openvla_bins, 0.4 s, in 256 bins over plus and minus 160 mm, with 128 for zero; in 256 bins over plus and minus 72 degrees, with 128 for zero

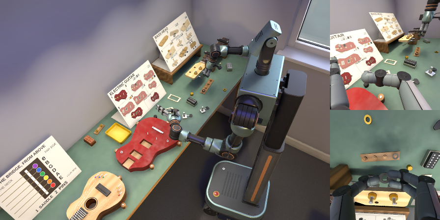R 316 -264 2021, -7 56 83, -54 67 -51, 16, tips 0 -19 130, 12 13 130, -12 15 131. L 51 -15 1766, -4 -61 79, 99 9 12, 55, tips 0 -28 107, 12 -100 131, -12 -100 131. Base. Camera 1497, -6 -67 -74

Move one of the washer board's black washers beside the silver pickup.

136 117 128 128 130 125 1 128 128 128 128 128 128 128 128 128 128 128 128 128 128 128 112 128 128 128 128 128 128 128 128 128 128 128 128
